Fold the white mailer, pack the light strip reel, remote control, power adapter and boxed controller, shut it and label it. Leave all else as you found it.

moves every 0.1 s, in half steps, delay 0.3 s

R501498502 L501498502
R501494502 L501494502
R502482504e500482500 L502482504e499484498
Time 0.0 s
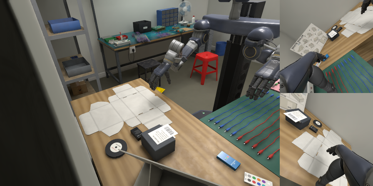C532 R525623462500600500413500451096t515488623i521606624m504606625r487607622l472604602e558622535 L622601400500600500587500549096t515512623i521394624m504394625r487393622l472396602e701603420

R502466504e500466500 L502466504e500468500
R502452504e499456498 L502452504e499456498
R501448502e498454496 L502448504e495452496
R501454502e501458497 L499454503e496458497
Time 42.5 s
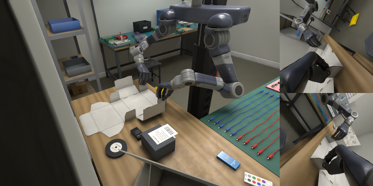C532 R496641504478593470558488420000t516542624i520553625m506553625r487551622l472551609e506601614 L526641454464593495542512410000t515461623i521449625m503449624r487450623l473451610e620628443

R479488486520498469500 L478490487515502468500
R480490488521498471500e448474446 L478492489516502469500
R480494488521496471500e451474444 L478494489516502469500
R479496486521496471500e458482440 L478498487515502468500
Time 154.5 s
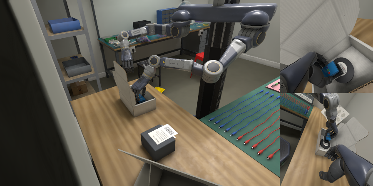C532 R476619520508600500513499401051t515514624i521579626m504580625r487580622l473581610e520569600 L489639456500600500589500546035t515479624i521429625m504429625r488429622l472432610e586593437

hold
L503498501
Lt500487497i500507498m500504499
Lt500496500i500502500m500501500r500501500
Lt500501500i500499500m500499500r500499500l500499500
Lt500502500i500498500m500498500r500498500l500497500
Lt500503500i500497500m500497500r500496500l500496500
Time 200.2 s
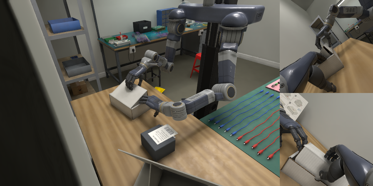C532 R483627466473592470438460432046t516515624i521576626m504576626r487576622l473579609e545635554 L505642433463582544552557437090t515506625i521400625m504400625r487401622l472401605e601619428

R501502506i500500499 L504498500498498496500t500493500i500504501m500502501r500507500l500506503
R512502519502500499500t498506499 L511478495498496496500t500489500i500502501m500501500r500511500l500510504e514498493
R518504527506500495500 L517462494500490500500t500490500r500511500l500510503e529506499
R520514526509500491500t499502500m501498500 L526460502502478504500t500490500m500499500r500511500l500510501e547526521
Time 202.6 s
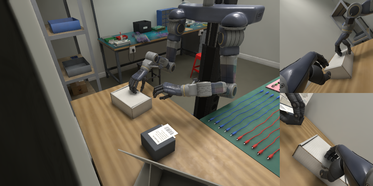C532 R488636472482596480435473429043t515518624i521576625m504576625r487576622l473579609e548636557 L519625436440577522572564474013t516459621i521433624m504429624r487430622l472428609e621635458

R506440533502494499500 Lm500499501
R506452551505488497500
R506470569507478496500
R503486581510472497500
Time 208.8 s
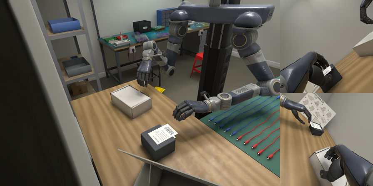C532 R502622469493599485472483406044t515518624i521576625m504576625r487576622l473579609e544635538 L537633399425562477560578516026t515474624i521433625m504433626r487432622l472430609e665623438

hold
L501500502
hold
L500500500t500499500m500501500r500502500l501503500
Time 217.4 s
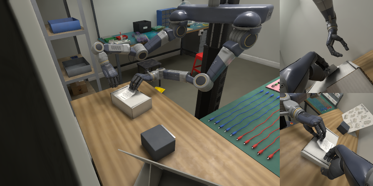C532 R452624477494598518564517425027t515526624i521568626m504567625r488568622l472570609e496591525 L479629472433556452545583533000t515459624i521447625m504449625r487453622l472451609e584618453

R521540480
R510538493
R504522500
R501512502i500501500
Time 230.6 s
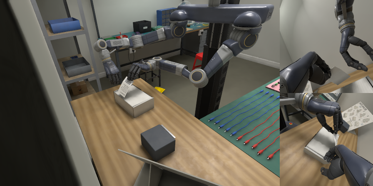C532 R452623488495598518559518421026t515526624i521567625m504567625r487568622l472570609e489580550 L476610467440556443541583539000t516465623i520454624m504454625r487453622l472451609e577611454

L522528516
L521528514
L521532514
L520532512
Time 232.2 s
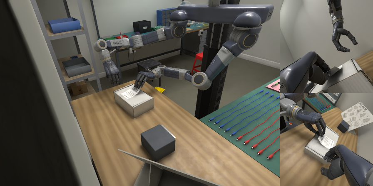C532 R452623488495598518559518421026t515526624i521567625m504567625r487568622l472570609e489580549 L485628474440556443541583538000t516465623i521454624m504454625r487453622l472451609e582618458

hold
hold
R527500470 L504498498500504500500
R550504441 L503498496501508502500
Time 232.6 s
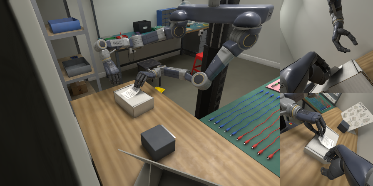C532 R452623488495598518559518421026t515526624i521567625m504567625r487568622l472570609e489580549 L485628474440556443541583539000t516465623i521453624m504454625r487453622l472451609e582618458

R562504428 L503500496501508502500
R558504430e503508471 L503500496500508500500
R550516441e504508473
R540526455e506514477
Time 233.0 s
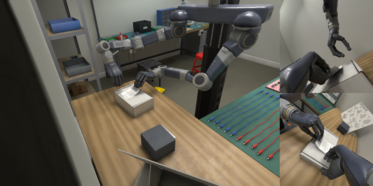C532 R458624479495598518559518421027t515526624i521567625m504567625r487568622l472570609e489582547 L485628474438556445542583537000t516465623i521453624m504454625r487453622l472451609e583618456

R524518477
hold
hold
R503498501
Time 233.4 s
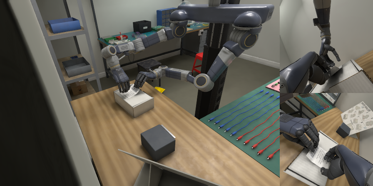C532 R468628467495598519559518421027t515526624i521567625m504567625r487568622l472570609e490585541 L485628474436556447543583536000t516465623i521453624m504454625r487453622l472451609e585619454

hold
hold
R502498499
hold
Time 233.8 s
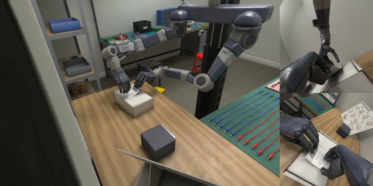C532 R468628467495598518559518421027t515526624i521567625m504567625r487568622l472570609e490585541 L485628474436556447543583536000t516465623i521453624m504454625r487453622l472451609e585619455

R504498498
hold
hold
hold
R503512501
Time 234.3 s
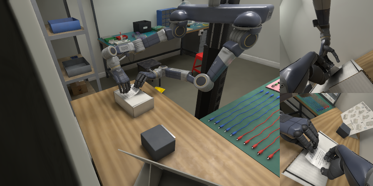C532 R468628467495598518559518421027t515526624i521567625m504567625r487568622l472570609e490585541 L485628474436556447543583536000t516465623i521453624m504454625r487453622l472451609e585619454

R505524502
R505528502500502500500
R504526503
R504516503m500501500
R502512504i500501501
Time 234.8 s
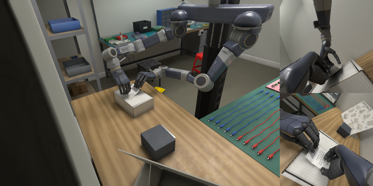C532 R468631467495598518559518421027t515526624i521567625m504567625r487568622l472570609e491587541 L485628474436556447543583536000t516465623i521453624m504454625r487453622l472451609e585619454

hold
Rm500504502r500501500
Ri500503502
Rm500505502
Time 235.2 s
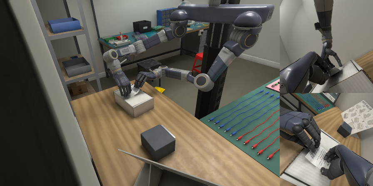C532 R469633467495598517558517421025t515526624i521566624m504565624r488567621l472570609e491588541 L485628474437556447543583536000t516465623i521454624m504453625r487453622l472451609e585619455

Rm500505502 Lt500494498i500503499
Ri500504501m500505502 L502496499t500498500i500501500m500501500
Ri500505501m500505502 L502494499t500501500i500499500m500499500r500499500l500499500
Lt500502500i500497500m500498500r500497500l500497500
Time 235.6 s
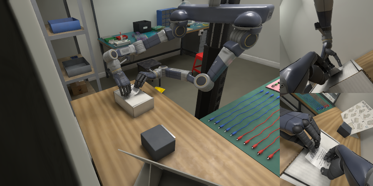C532 R469633467496598517558516421025t515526624i521565625m504565624r487568621l472570609e491588541 L485628474437556447543583536000t516465623i521454624m504453625r487453622l472451609e585619455

Ri500505501m500506503 Lt500503499i500495500m500496499r500496500l500496500
Ri500506501 L503498501t500503500i500495500m500495500r500495500l500495500
Rm499506503 Lt500508500i500484501m500484501r500484500l499486500
Lt499509500i500485501l500489500
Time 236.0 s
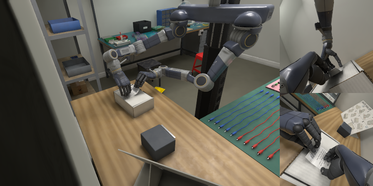C532 R469633467496598517559516421025t515526624i521566625m504566625r487568622l472570609e491588541 L485627474436556447543583536000t516468624i521455624m504452625r487452622l472450609e585619454

Ri500506501m499506503 Lt499508500i500488501m500490500r500491500l500492500
Rm500507503 Lt499505500r500497500l501495500
Ri500507501
Lt500501500i500499500
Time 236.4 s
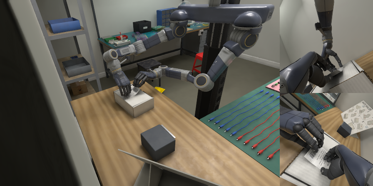C532 R469633467495598517559517421025t515526624i521566625m504566625r487568622l472570609e491588541 L485627474436556447543583536022t515476624i521441625m504438626r487438622l472438609e585619454

Lt500499500
L503498501t500498500
L511498508t500497500
L521500514
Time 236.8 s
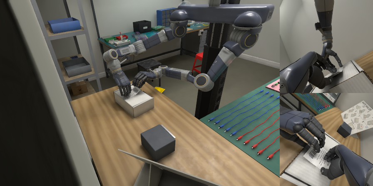C532 R469633467495598517559517421026t515526624i521567625m504567625r487568622l472570609e491588542 L485627474436556447543583536030t515481624i521436625m504435625r487435622l473433609e585619454

Rm499507503 L528498519t499498500
Ri500505502m499508504 L531496525t499499500
L530496523t499499500e504504500
Ri501504501m499508504 L523500515t500497500
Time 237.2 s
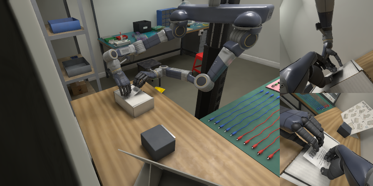C532 R469633467496598517559516421027t515526624i521568625m505566625r487568622l472570609e491588542 L486628475437556446543583536028t516478624i521435625m504435625r487435622l473433609e585619455

L514502506t500495500
Ri501503500m499508503 Lt500495500
hold
Rm499509503 L500500500
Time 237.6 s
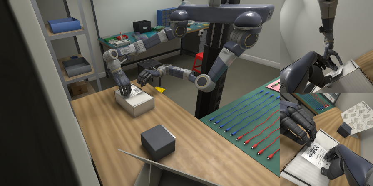C532 R469633467495598517559516421027t515526624i521569626m504567625r487568622l472570609e491588542 L492627479436556447543583536026t515476624i521435625m504435625r487435622l473433609e587621455

R501512502i500502501 L504498498
R501500502 L520482483
R503488505m500510503 L543464465
R527484518i501500500 L554458452e550520457
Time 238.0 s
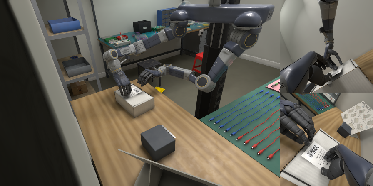C532 R469633467495598517559516421027t515526624i521569626m504566625r487568622l472570609e491589542 L493627480436556447543583536021t515471624i521435625m504435625r487435622l473433609e587621455

R553490534500502500500i500497499 L558460446e554520457
R542508530500502500500m500494498 L558466437e568522461
R515526512m500492497 L555476427e584526466
R503522501m500493498 L551484420e593524475
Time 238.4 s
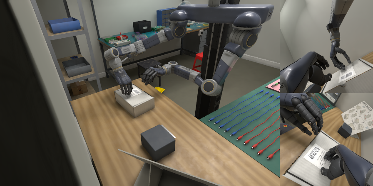C532 R472631470495598518558517421032t515526624i521570626m504576628r487568622l472570609e491589544 L502620471436556447543583536021t515471624i521435625m504435625r487435622l473433609e594624449

L550486418e599524488
Rm500500501 L548484422e600524507
R497510504 L546482427e580508489
R497500504 L534488449e544492467
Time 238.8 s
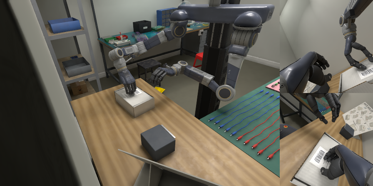C532 R476633472495598517558517420026t515526624i521567625m504567624r487568622l472570609e493593549 L514615455436556447543583536021t515471624i521435625m504435625r487435622l473433609e612630442

R497486504m500501502 L514498475
R517480516e497492517
R549484535 L503500501
R549504535m500500499 L505498502
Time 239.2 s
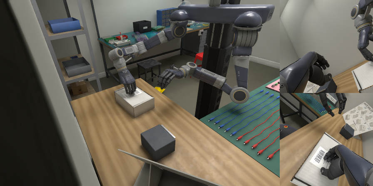C532 R476633472496598518558517420026t515526624i521567626m504567625r487568622l472570609e493593549 L522612442436556447543583536021t515471624i521435625m504435625r487435622l473433609e629632439

R524524517
R505526502
R501514497
hold
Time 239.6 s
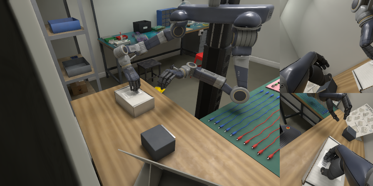C532 R484632478495598518558517420027t515526624i521567626m504567625r488568622l472570609e495595556 L522612442436556447543583536021t515471624i521435625m504435625r487435622l473433609e629631438

Rm500503502
Ri500503501m500504502
hold
Ri500504501m500505502
Rm500506503
Ri500505501
Rm500507503
Ri500505501
Ri500505501m500508503 L500500500
Ri500506501
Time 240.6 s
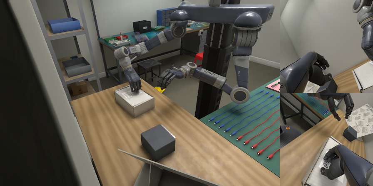C532 R484634478496598517558517420025t515526624i521566625m504565624r488568621l472570609e496596556 L522612442436556447543583536021t515471624i521435625m504435625r487435622l473433609e629631438

hold
Rm500509503
Rm500509504
R498502501t500495500i499512501m500515503r500506500l500506500 Lt500505500i500494500m500495500r500494500l500494500
R499476503t500487500i499521500m500524502r500513500l501511500 Lt500514500i500486500m500486500r500486500l500486500
R497454511i499521499m499526501 Lt500514500i500486500m500486500r500485500l500486500
R481450537i500505499m500509499l500507500e491472522 Lt500510500l500491500
R468460566i501495500m500495499e499476541
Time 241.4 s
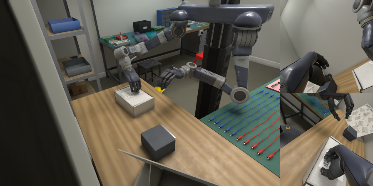C532 R483633478496598518558517420035t515523624i521574626m504572626r487571622l472573609e496596557 L522612442436556447543583536027t515474624i521432625m504432625r487432622l473429609e629631438

R461472578m500491499e505484545
R458478580m500493499l500501500e508490543
R457480578m500497500e507486539
R459480577i500499500e506482538
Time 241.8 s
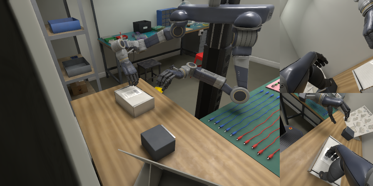C532 R478624488495598518558517420056t515513624i521583625m504585626r487581621l472582609e495592562 L522612442436556447543583536051t515486624i521420625m504420625r487419622l473417609e629631438

R460478579e503466541 L502500499
R463480573e501460538
R479488542e502476521
hold
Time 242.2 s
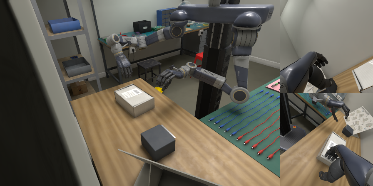C532 R468620506496598518558517420053t515513624i521581625m504581625r487581621l472583609e496589571 L521612442436556447543583536051t515487624i521420625m504420625r487419622l473417609e629631438

hold
hold
R503498501
hold
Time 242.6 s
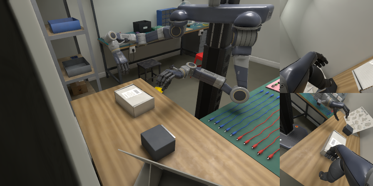C532 R464618513496598518558517420053t515513624i521580625m504581625r487581621l472583609e497583577 L521612442436556447543583536051t515487624i521420625m504420625r487419622l473417609e629631438

L505498502
R503498501
hold
hold
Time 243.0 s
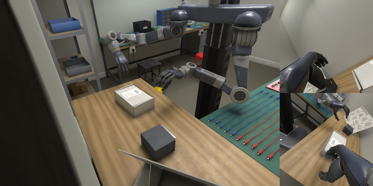C532 R464618513496598518558517420053t515513624i521580625m504581625r487581621l472583609e497583577 L521612442436556447543583536051t515487624i521420625m504420625r487419622l473417609e629631438

hold
hold
hold
hold
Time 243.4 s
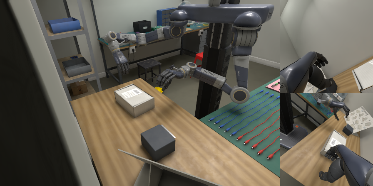C532 R464617514496598518558517420053t515513624i521580625m504581625r487581621l472583609e497583577 L522612442436556447543583536051t515487624i521420625m504420625r487419622l473417609e629631438

hold
hold
hold
hold
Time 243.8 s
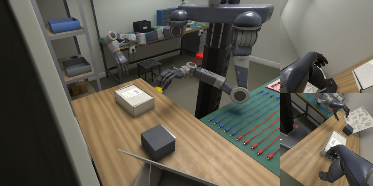C532 R464617514496598518558517420053t515513624i521580625m504581625r487581621l472583609e497583577 L522612442436556447543583536051t515487624i521420625m504420625r487419622l473417609e629631438

done
